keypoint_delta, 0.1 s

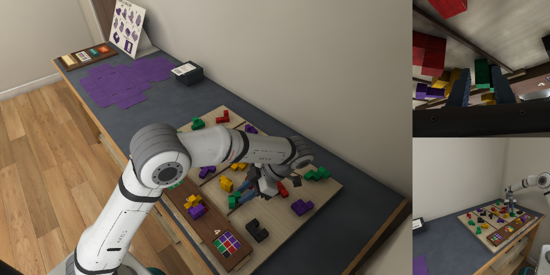R 68 675 450, -61 80 -2, 2 0 -100, 28. Camera 725, -4 69 73, 100 6 0

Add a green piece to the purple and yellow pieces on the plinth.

R495506500
